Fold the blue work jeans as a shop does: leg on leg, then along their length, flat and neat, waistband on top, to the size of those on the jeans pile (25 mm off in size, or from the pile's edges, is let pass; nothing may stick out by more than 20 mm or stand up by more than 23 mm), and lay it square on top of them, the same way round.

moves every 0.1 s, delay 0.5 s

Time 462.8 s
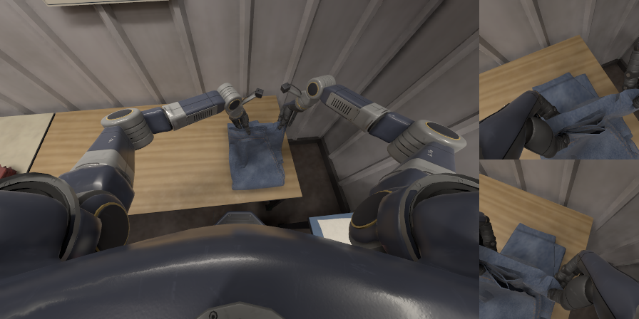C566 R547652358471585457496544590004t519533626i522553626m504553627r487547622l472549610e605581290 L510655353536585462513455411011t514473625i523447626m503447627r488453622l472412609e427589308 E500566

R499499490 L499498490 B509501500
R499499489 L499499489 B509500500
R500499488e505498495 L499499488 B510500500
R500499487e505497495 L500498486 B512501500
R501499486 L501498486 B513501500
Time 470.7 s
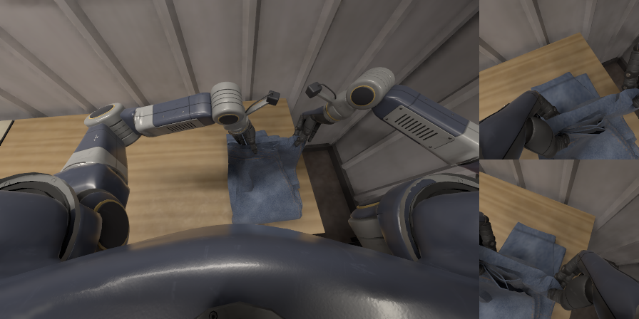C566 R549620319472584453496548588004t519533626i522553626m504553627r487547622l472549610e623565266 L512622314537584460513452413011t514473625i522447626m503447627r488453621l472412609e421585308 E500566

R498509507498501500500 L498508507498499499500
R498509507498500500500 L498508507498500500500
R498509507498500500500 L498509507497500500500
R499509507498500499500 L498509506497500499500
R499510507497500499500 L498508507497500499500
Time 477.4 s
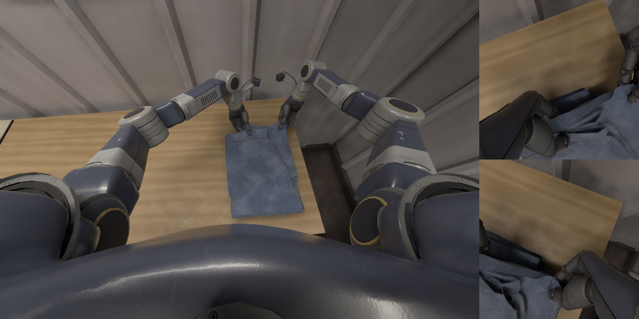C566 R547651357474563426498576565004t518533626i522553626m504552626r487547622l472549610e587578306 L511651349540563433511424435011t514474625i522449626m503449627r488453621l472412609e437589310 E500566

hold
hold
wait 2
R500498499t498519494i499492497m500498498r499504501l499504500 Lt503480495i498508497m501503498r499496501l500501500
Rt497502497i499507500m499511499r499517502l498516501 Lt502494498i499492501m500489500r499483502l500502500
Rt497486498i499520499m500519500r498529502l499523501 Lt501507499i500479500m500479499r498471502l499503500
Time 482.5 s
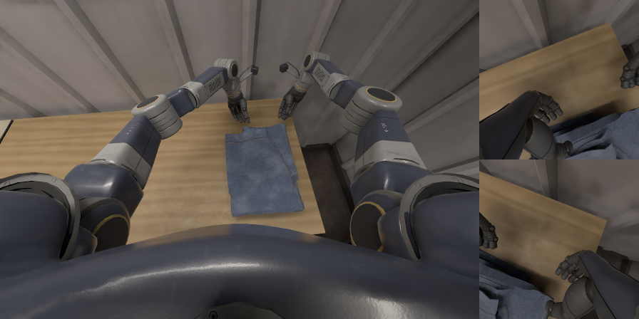C566 R551651370474568431498571571047t515516624i521578626m504578625r487579622l473580609e577576311 L509651365539568438511429430047t515484624i521422625m504422625r487421622l472420609e447584313 E500566

R488496494500500501500 L477496495501490495500
R487496494499500501500 L478496494500491495500
R486496495 L480496494500491496500
R486496495499500499500 L482496495501490496500
R485496494499499498500 L483496494501490496500
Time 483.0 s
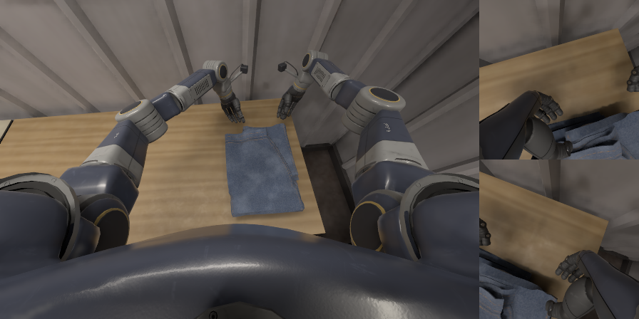C566 R548649369474568431498571571047t515516624i521578626m504578625r487579622l473580609e579575311 L501649364550566443515429431047t515484624i521422625m504422625r487421622l472420609e433587310 E500566

R484496493499496497500 L483496493500490497500
R483497493498494496500 L484496494501490498500
R483497493498493496500 L486497494501490498500e484505486
R482497492498493495500 L487497494501490497500e485505486
R482497492498492494500 L487497494501490497500
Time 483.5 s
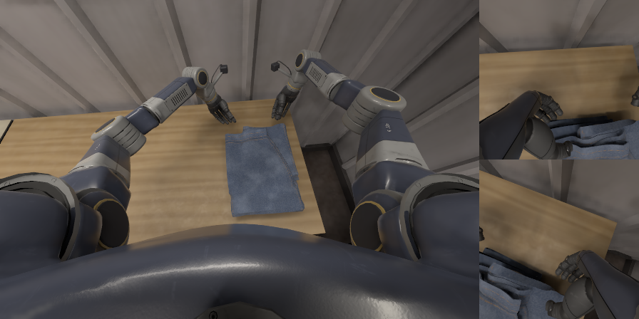C566 R540647366476567430498572569047t515516624i521578626m504578625r487579622l473580609e578575311 L489647362566561457523428434047t515484624i521422625m504422625r487421622l472420609e418593301 E500566

R481497492497492494500e472494506 L487497494501490498500
R481497491497492495500e472494506 L487497494501490498500
R481498490498491495500 L489497494501490498500
R482499487499493496500 L492498496501492499500
R485499484499496497500 L495499497501496499500
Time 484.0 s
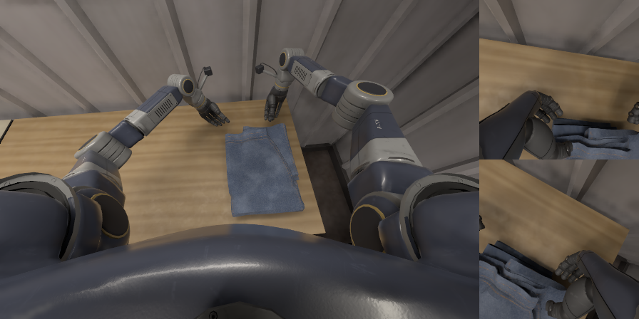C566 R531646363491565425496575566047t515516624i521578626m504578625r487579622l473580609e569573314 L483645360575559471531428438047t515484624i521422625m504422625r487421622l472420609e409597292 E500566

R492501486499498498500 L498499498500498499500
R496502488
R499502492 L501499499
hold
hold
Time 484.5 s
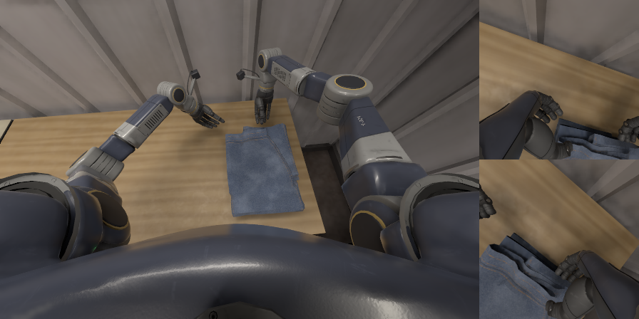C566 R522646358506563422494578562047t515516624i521578626m504578625r487579622l473580609e561572316 L478644359581557484539429442047t515484624i521422625m504422625r487421622l472420609e405601284 E500566

hold
hold
hold
R502499499 L502500499
hold
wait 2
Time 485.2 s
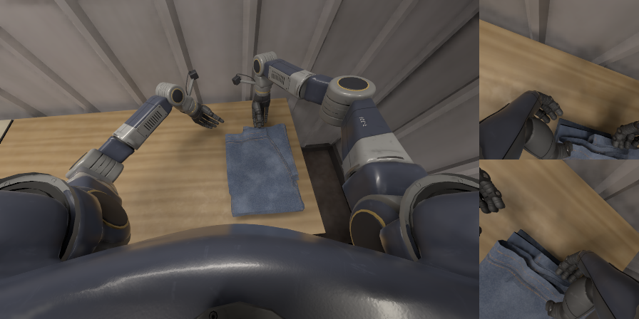C566 R521647355507562422494578562047t515516624i521578626m504578625r487579622l473580609e562572316 L477644359581556485539428442047t515484624i521422625m504422625r487421622l472420609e404601284 E500566

R500502498
R500504498
R500505497
R501505497
R501506497
R501505497
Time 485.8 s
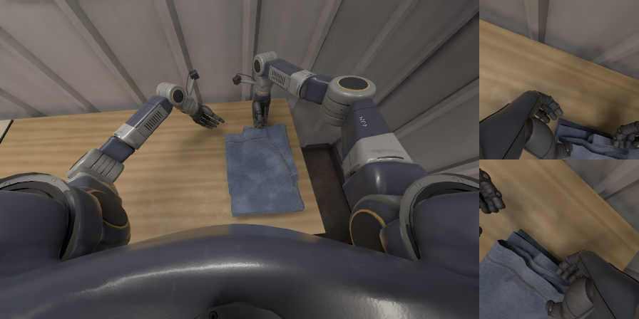C566 R521647355507562422494578562047t515516624i521578626m504578625r487579622l473580609e562573316 L478645359581556485539428442047t515484624i521422625m504422625r487421622l472420609e405601284 E500566

R501504496
R501503494
R501501493
R501501492
R501501493
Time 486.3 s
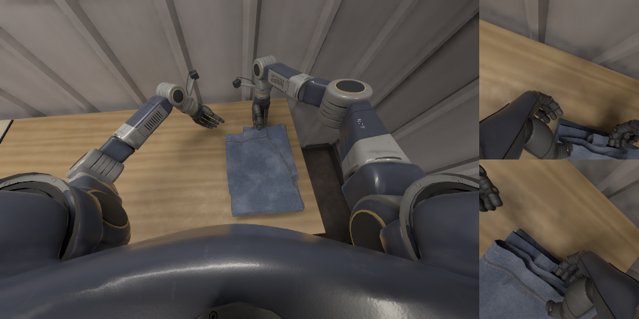C566 R521650354507562422494578562046t515516624i521577626m504577625r487578622l473580609e562574316 L478645359581556485539428442047t515484624i521422625m504422625r487421622l472420609e405602284 E500566

Rm500503501r501500500
Ri501502500
Rm500504501
Ri500503500
R501500495m500504501
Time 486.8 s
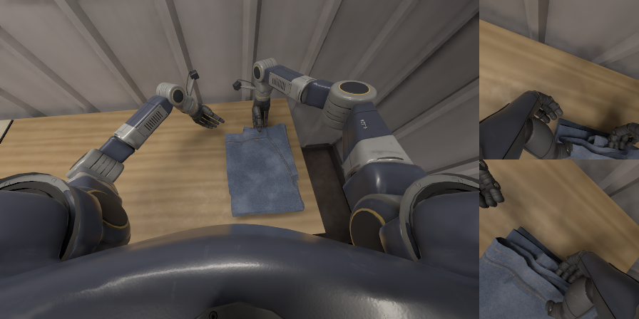C566 R521651352507563422494578562045t515516624i521576625m504576625r487578622l473580609e565575315 L478645359581556485539428442047t515484624i521422625m504422625r487421622l472420609e405602284 E500566

R502498492499499500500m500505501
R502497491r499501500
R502497491
R502497491e506496500
R501497491i500499499
R501497490m500499500r500499499
R501498490i500498500
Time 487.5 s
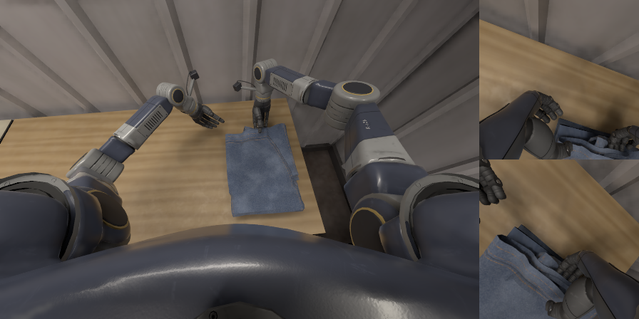C566 R522650350508562422494578562048t515516624i521579625m504579626r488578622l473580609e567575315 L478645359581556485539428442047t515484624i521422625m504422625r487421622l472420609e405601284 E500566

R501499490m500499500
R501500491i501498501
R501501494i501498500m500499500
Rr500500501
Ri500499500
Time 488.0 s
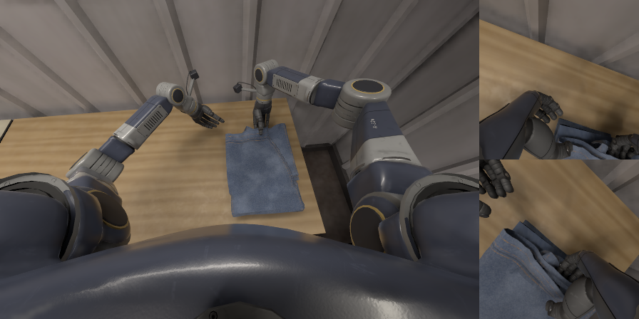C566 R522648346508562422494578562049t515516624i521580625m504580626r487579621l473580609e572573314 L478644359581556485539428442047t515484624i521422625m504422625r487421622l472420609e404601284 E500566

Rm500501500
hold
hold
R500497500
R499495503500501501500m500501500
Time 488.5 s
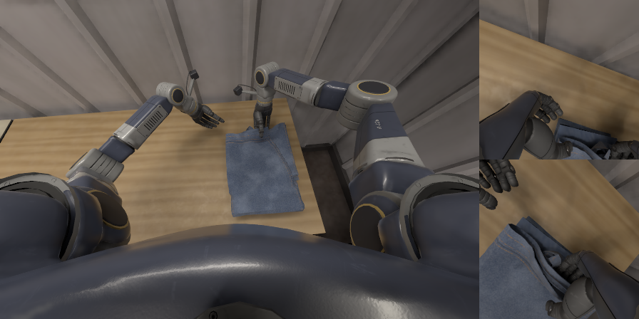C566 R522649344508562422494578562046t515516624i521577625m504577625r487578621l473580609e573573314 L478644359581556485539428442047t515484624i521422625m504422625r487421622l472420609e404601284 E500566

R499493503i500501500r500501500
R500492501
R500492499
R501492499
R501495499i500499500
hold
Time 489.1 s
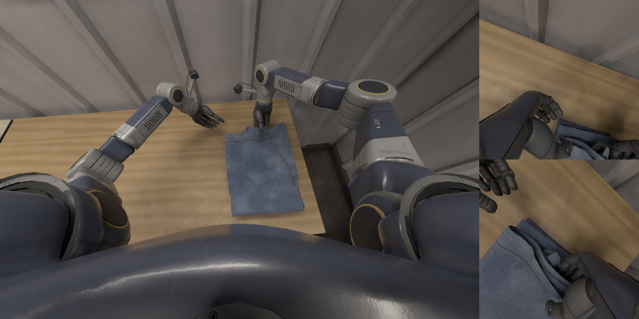C566 R522646345507562422494579562047t515516624i521578625m504578625r487579622l473580609e573573314 L478644359581556485539428442047t515484624i521422625m504422625r487421622l472420609e404601284 E500566

Rm500499500
Ri500499500
R500499498
Ri500499500
Rt500504500i500495500m500496500r500496500l500497500
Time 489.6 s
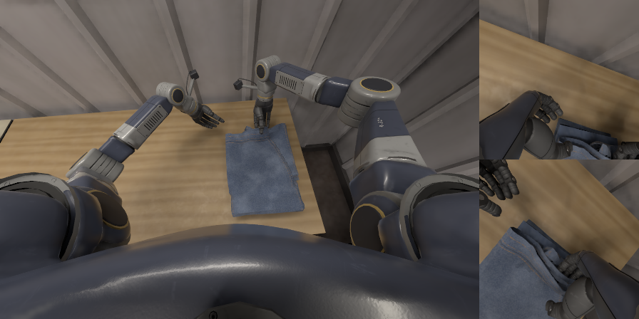C566 R522644345507562422494579562047t515516624i521578625m504578625r487579622l473580609e573571314 L478644359581556485539428442047t515484624i521422625m504422625r487421622l472420609e404601284 E500566

R501500498t500505500m500495500r500495500l500496500
R501502497500499499500t500505500i500495500m500495500r500495500l500496500
R501503497t500504500i500495500m500495500r500495500l500496500
R501502497t500504500i500495500m500495500r500495500l500496500
R501502497t500504500i500495500m500495500r500495500l500495500
R501502496t500504500i500494500m500495500r500495500l500495500
R501502496t500504500i500494500m500495500r500495500l500495500
R501502497t500504500i500494500m500495500r500495500l500495500
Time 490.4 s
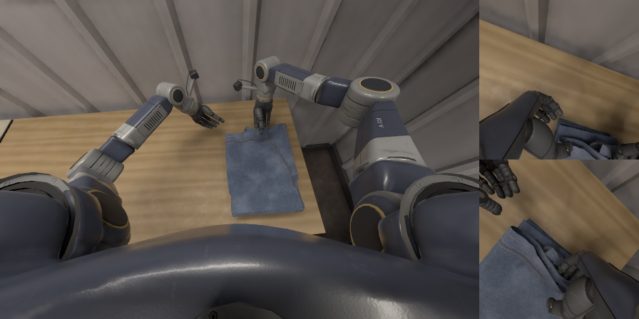C566 R522645345508562422494579562036t515521624i521572626m504572625r487573622l473575609e573572314 L478644359581556485539428442047t515484624i521422625m504422625r487421622l472420609e404601284 E500566

R500502498t500505500i500494500m500495500r500495500l500495500
R500502499t500505500i500493500m500495500r500495500l500495500
R500502500t500505500i500493500m500495500r500495500l500495500
R500502501t500505500i500493499m500495500r500495500l500495500
R500502501t500505500i500492499m500495500r500494500l500495500
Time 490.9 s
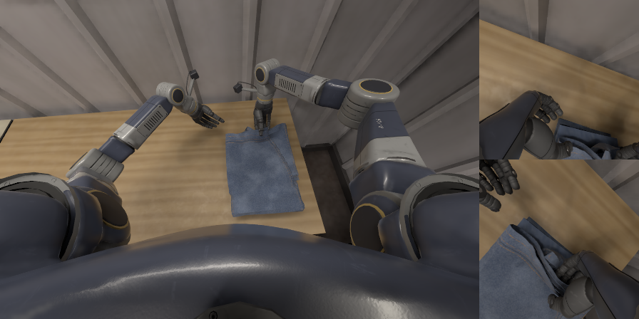C566 R522646344508562422494579562020t515528625i521564626m504563625r487564622l473567609e574572314 L478644359581556485539428442047t515484624i521422625m504422625r487421622l472420609e404601284 E500566

R500502500t500506500i500493499m500495500r500494500l500494500
R500502500t500506500i500493499m500494500r500494500l500494500
R500501500t500508499i500492498m500494499r500494500l500494500
Rt500503499m500493499r500494500l500494500
Rt500510497i499494498m500497498
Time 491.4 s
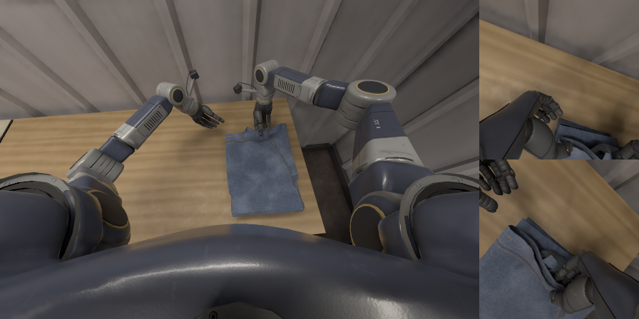C566 R522648345508562422494579561007t515534625i521556626m504556626r487557622l472559609e572573314 L478644359581556485539428442047t515484624i521422625m504422625r487421622l472420609e404601284 E500566

R501500498t501516495i498492497m500496497
R501500499t501521494i498490497m501495497
hold
hold
Ri499489496
